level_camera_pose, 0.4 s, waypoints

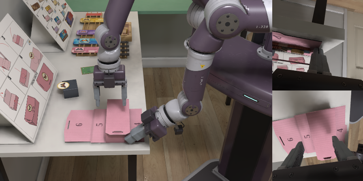R -78 630 801, 1 100 -6, 100 -1 4, 74. L -15 705 707, -78 62 -3, 4 0 -100, 0. Base. Camera 726, 0 59 81, 100 -1 0
R481658450501600494600499504074 L496676427422562497504500400000 B500500500

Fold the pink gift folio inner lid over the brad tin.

R467658431490599511599510504000 L503676427416555497504500400000
